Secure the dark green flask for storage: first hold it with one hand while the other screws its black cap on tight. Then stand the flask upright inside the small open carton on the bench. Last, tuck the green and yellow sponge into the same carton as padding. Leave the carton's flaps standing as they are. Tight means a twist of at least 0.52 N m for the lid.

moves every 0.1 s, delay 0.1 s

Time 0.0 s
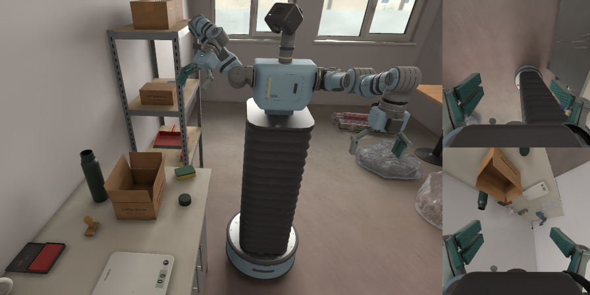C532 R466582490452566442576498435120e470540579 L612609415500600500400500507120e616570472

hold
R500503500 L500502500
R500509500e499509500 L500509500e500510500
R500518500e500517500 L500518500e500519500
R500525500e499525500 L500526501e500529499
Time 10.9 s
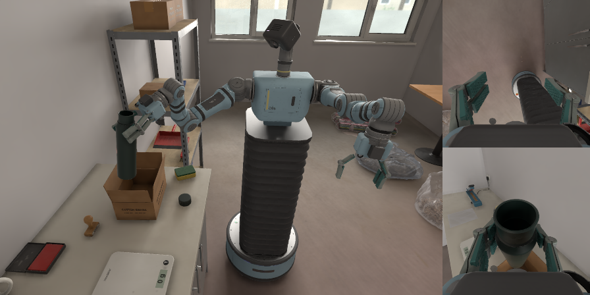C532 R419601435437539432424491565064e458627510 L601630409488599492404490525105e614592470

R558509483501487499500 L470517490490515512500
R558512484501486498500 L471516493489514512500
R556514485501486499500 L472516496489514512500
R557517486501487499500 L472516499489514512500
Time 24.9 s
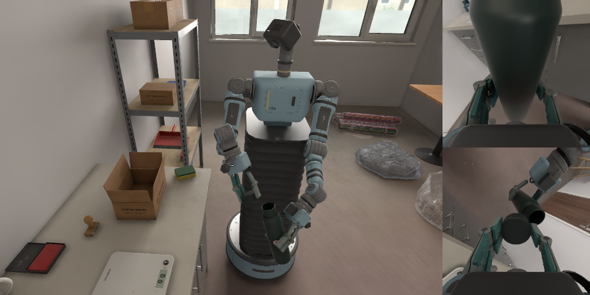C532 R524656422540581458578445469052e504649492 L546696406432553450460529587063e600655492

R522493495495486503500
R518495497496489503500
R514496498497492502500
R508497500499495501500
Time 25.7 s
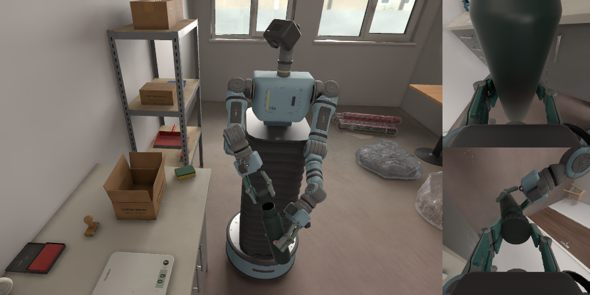C532 R532654420544581461584448487052e510646489 L545697406431553450460529587063e600655492

hold
hold
L500497500
hold
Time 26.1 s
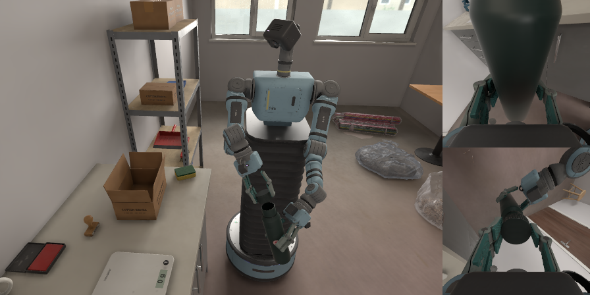C532 R532654420544581461584448487052e510646489 L546696406431553450460529587063e600655492

hold
hold
R501503495
R503507489
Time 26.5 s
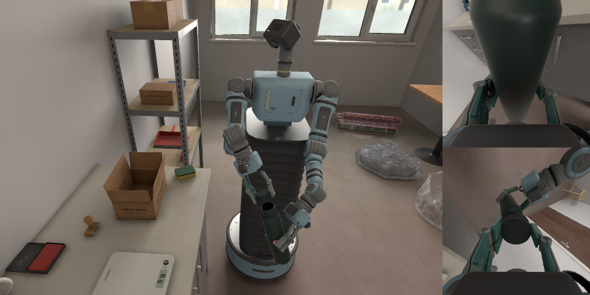C532 R532654419545581461584447487052e510645488 L545696406431553450460529587063e600655492

R503508490
R503506495
R503503498
R504500498
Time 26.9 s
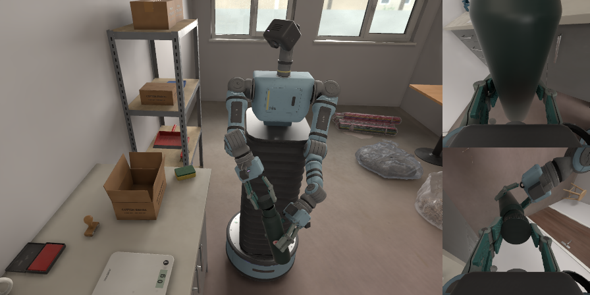C532 R533657416544581461584448487052e511644488 L545696406431553450459529587063e600655492

R504499497501500500500
R504499497502500501500
R504500496506499505500
R504501496510498508500 L500499501
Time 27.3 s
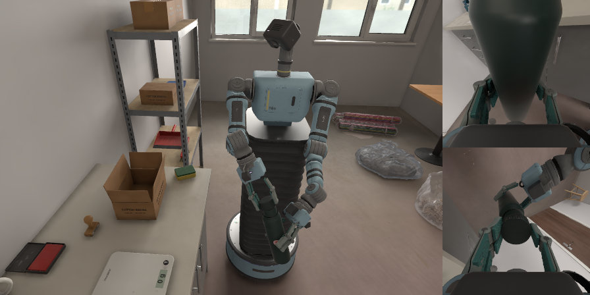C532 R535657414542584466586451485052e513640485 L546696406431553451459528587063e600655492

R504502497512498510500
R504502498511499510500
R502502500508499508500
R500503502504499504500
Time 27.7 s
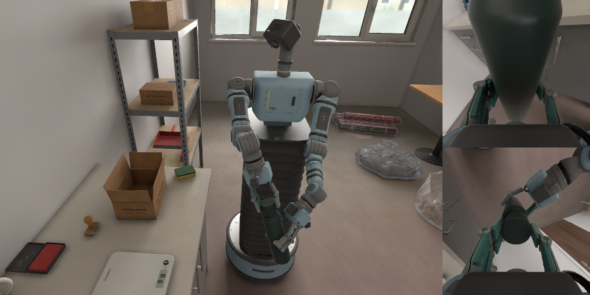C532 R536659413531593481592466480052e518628480 L546696406431553451459528587063e600655492

hold
R499500502501500501500
hold
hold
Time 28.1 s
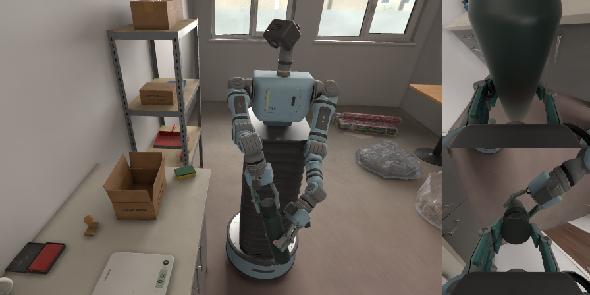C532 R536660413529594483593468480052e518626480 L545696406431553450460529587063e600655492

R502504500
R503508500
R503509500
R502507500500503499500
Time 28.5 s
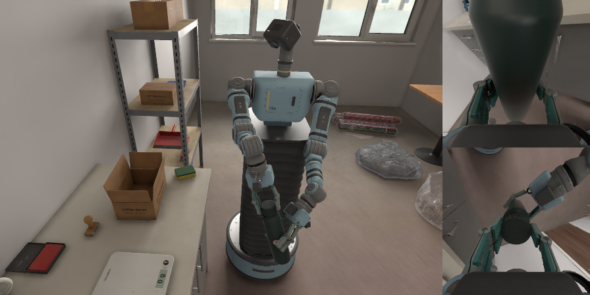C532 R536662413529594483593468480052e519627480 L546697406432553450460529587063e600655492

R502505500506521496500
R502504500512541492500
R502503500515552490500
R502503500516553490500
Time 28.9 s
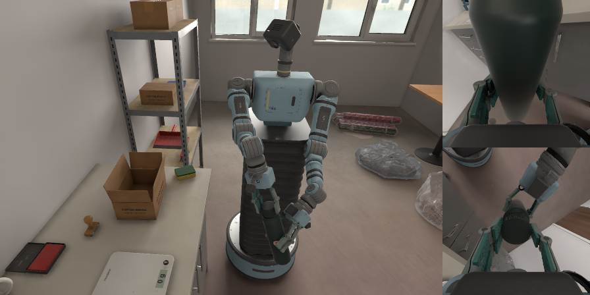C532 R537662413529594483570467436052e519627480 L546697406431553451460529587063e600655492

R502503500516554490500
R502503500516554490500
R502503500516555490500
R502503500516554490500
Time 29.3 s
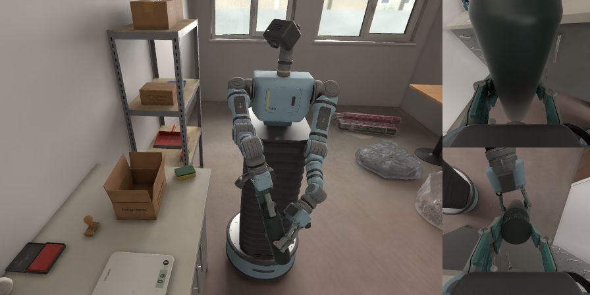C532 R537662413529594483502482402052e519627480 L546697406431553451459528587063e601655492

R502503500517554490500
R502503500517554490500
R501503500516553490500
R501503500516555490500
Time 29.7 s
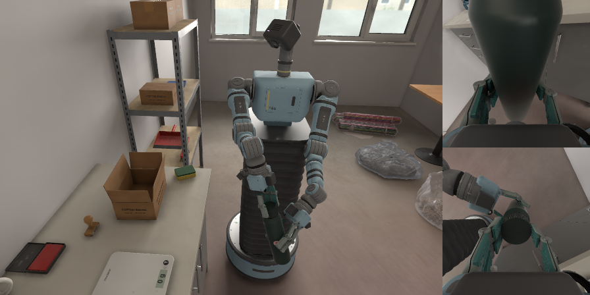C532 R537663413530594483432508427052e519627480 L546697406431554451459528587063e600654492

R501502500517555490500
R501502500517555490500
R501502501516554490500
R501502501516554490500
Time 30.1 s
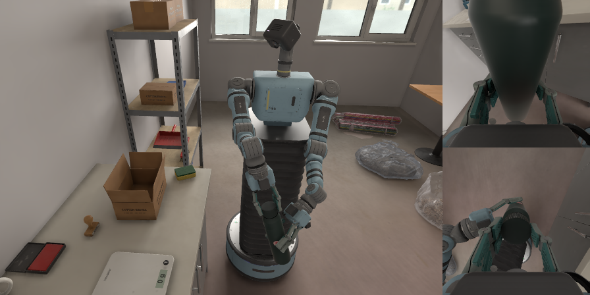C532 R537663413529594483405530499052e519627480 L546697406432554451459528587063e600654492

R501503501516553490500
R501502500517554490500
R501502500517555490500
R501502500517554490500
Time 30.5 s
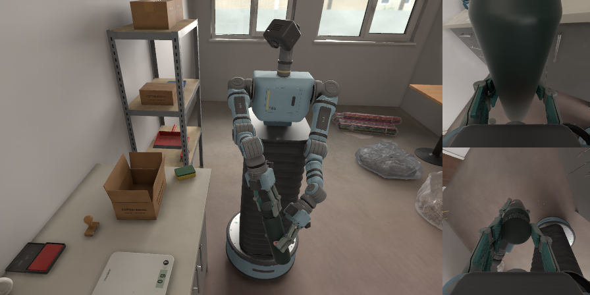C532 R537663413529594483436532569052e519627480 L546697406432554451459528587063e600654492

R501502501517555490500
R501502501517555490500
R501502501516553490500
R501502501516555490500
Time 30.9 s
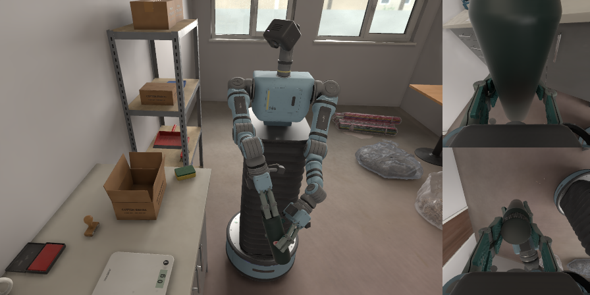C532 R537663413529594483497518598052e519627480 L546697406432554451460528587063e600654492

R501502501517556490500 L499496500498499501500
R500502501515552491500
R500501500510535494500
R500501500504517497500 L501497500
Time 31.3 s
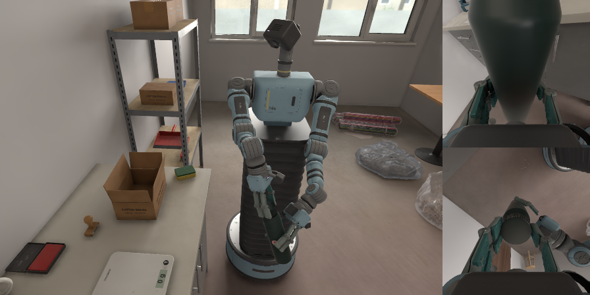C532 R537663413530594484563493577052e519627480 L545697406431554452462529588062e600654491

hold
hold
R500502500501505500540
R500502500501505500540
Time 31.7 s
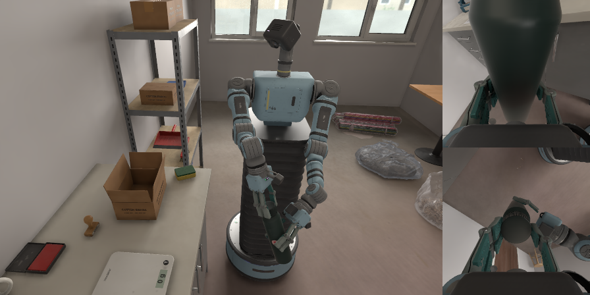C532 R537663413530594484566492575055e519627480 L545696406431553451461530587061e600654491

R500501501500503500540
hold
hold
R500500501
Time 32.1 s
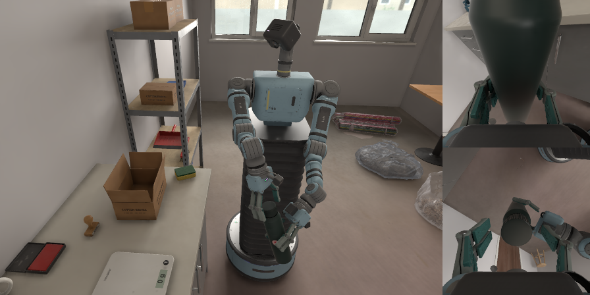C532 R537663413529594483568492573095e519628480 L545696406431553450459529587061e600655492

R500500501499497500500
R500499501493479504500
R500499501487459507500
R500499501484449509500
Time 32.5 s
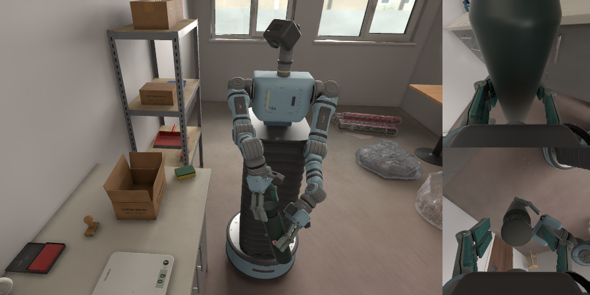C532 R537663413529594483553499585095e519628480 L545696406431553450459529587061e600655492

R500499501483446510500
R500499501483447510500
R500499501483446510500
R500499501483446510500
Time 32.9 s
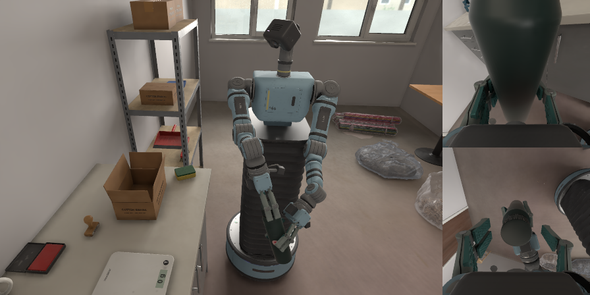C532 R537663413530594483468527591095e519628480 L545696406431553450459529587061e600655492

R500499501483447510500
R501500501483447510500
R501500501483447509500
R500499501484446510500
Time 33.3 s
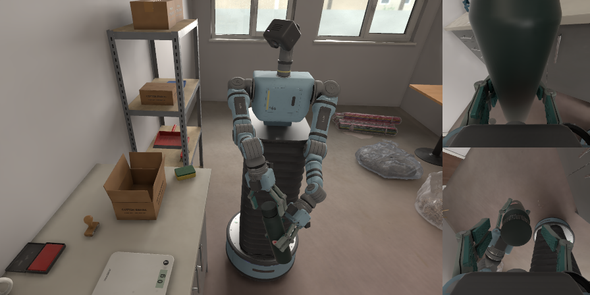C532 R537663413530594482413534534095e519628480 L545696406431553450459529587061e600655492

R499499501484447510500
R500499501483447510500
R500499501483449509500 L499497501500500501500
R501494499483467505500 L494488501501502504500
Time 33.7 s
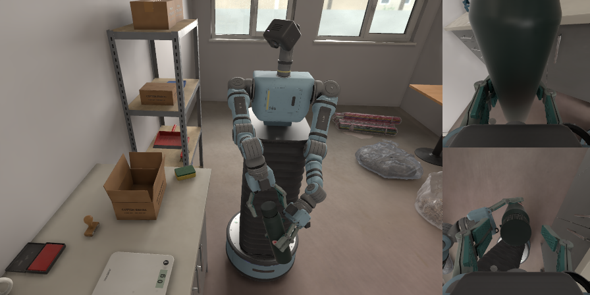C532 R537663413530594483412520458095e519628480 L545696406431553450459529587061e600655492

R500488497483485501500 L487478502502503508500
R499486497483495498500 L483472503502503510500
R498486498484497498500 L483472503502503510500
R497487498485496498500 L483472504502504510500
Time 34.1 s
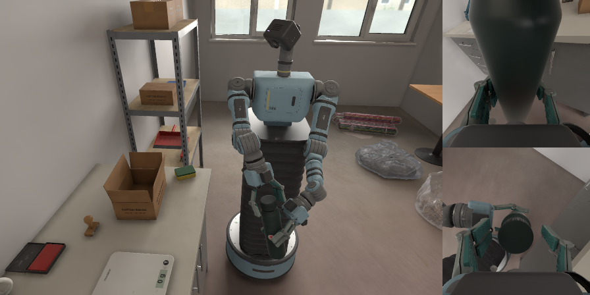C532 R536658411534588466420508441095e518637484 L539687407423545455460521589061e599653491

R496486498485495498500 L484471503502504510500
R495486498484494498500 L483470503503504511500
R494487499485495498500 L484472503503503510500
R494489500488495498500 L487476503502503508500
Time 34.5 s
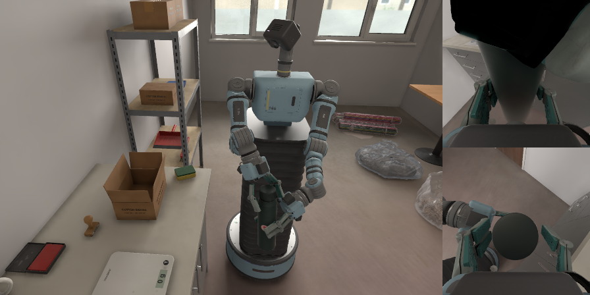C532 R534653410539578450425496435095e515644487 L532675408415535461462511592061e598649488

R495492500492496498500 L491482503501502506500
R497496500496498499500 L495489502
R500498500
R501499501
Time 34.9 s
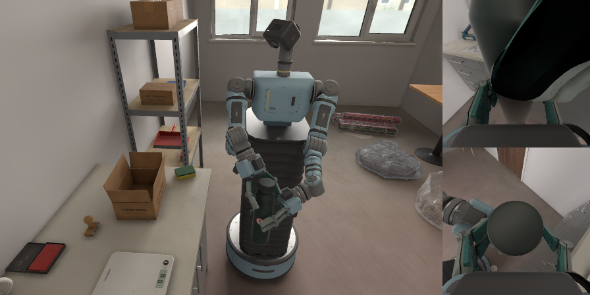C532 R533651410542573446427492432095e512646489 L529671408412531463463508593061e597648487

R501499501500500500460
R500499501500500500460
R500499501500500500460
R500499501500500500460
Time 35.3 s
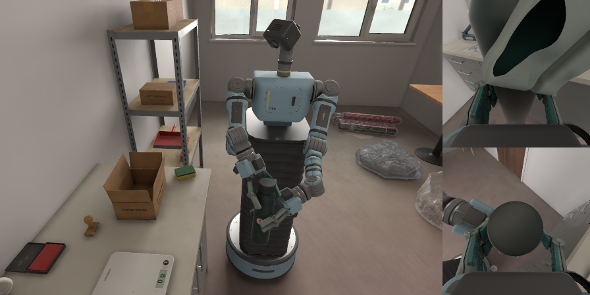C532 R533651410542573446427492432063e512646489 L529671408412531463463508593061e597648487

L501498501
hold
L501498501499500500534
hold
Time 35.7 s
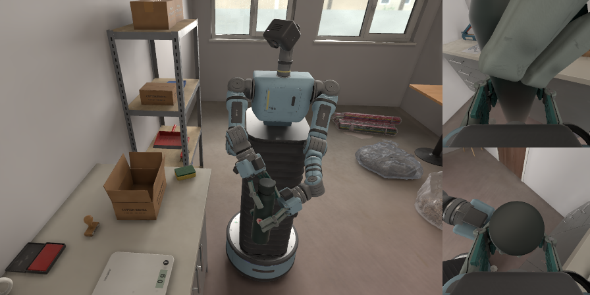C532 R533651410542573447427492432063e512645488 L529671408412530463464508593062e597648487

hold
hold
hold
hold
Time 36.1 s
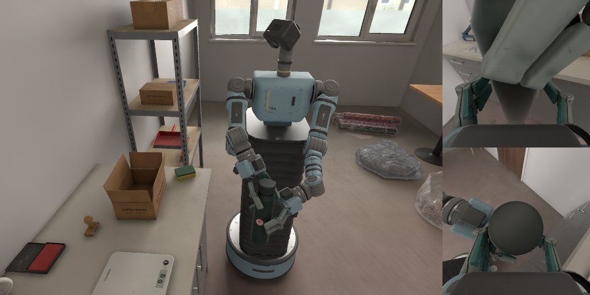C532 R533651410542573446427492432063e512646489 L530671408412530463463509593096e597648488

L502499501
L509497504
L518494508
R495495502499502500500 L527490513
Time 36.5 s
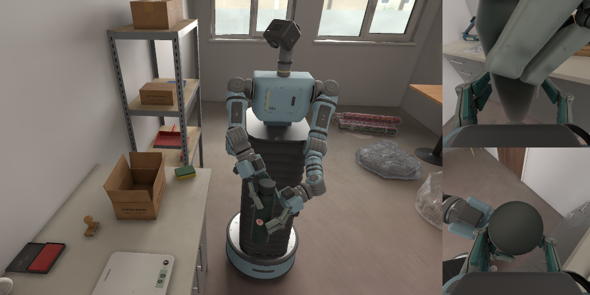C532 R533651410542573446427492432063e512646489 L533670410413531462463509593096e599652490

R489492502499504500500 L533488516
R482489502500506500500 L537487517
R478485502500507500500 L534488516
R472482503500509500500 L522492511
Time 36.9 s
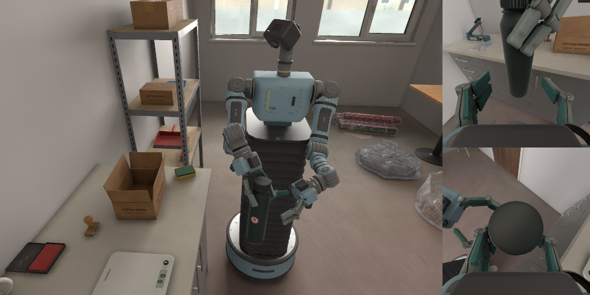C532 R527647410538573444422493438063e508645488 L547665416413531462463509592096e605660496

R467481503500511500500 L509496505
R461479503500513500500
R455476503500514500500
R451473505499516500500
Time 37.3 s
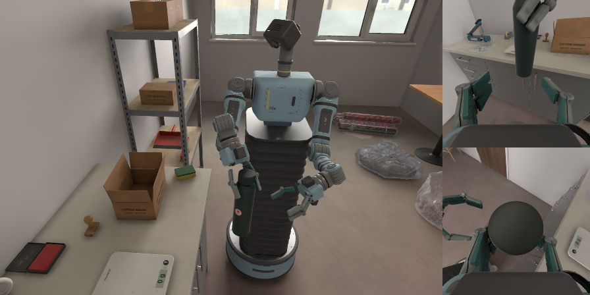C532 R514640411530574439414494450063e502642488 L549664417412530463463509593096e607661496

R449472506499517500500
R449472507500518499500
R447471507500518499500
R447471508499518500500
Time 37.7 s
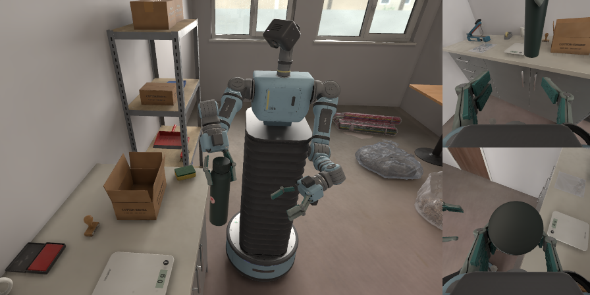C532 R493630413517574435404496471063e490636488 L549664417412530463463509593096e607661496

R447472509499518500500
R448473510499518500500
R448473511499519500500
R447474513499519500500
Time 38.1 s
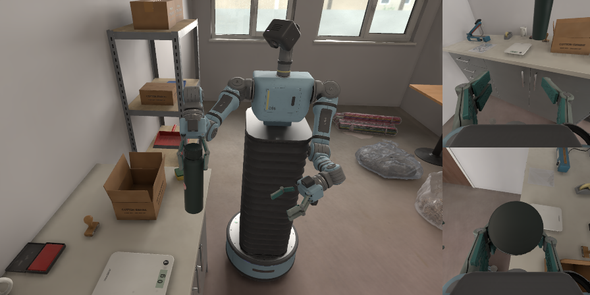C532 R468618417499574432400497499063e478625490 L549664417412530463463509593096e607661496

R447475514499519499500
R447477516499518499500
R447478517499519500500
R446482520499519500500
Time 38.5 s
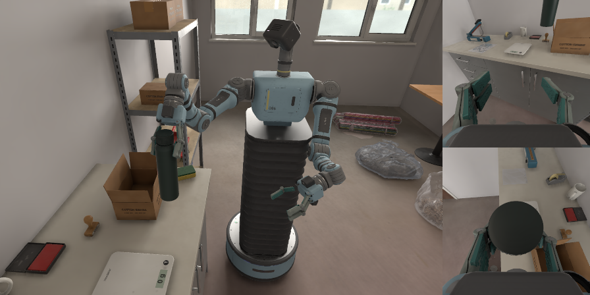C532 R446609423483574435403499524063e470616493 L549664417412530463463509593096e607661496

R447486522500519499500
R446490525501519499500
R448493526501519500500
R449497527501518500500
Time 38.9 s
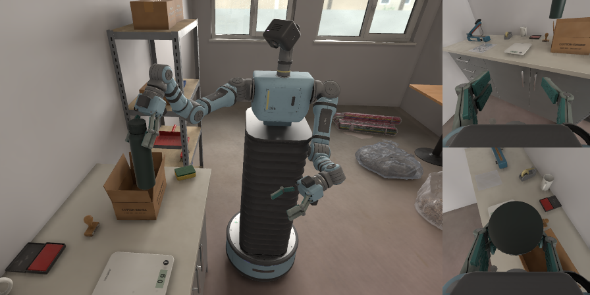C532 R424605432468575442413501548063e464609497 L549664417412530463463509593096e607661496

R451499528502518499500
R453500528502517499500
R462500525501514500500
R476500517501510501500
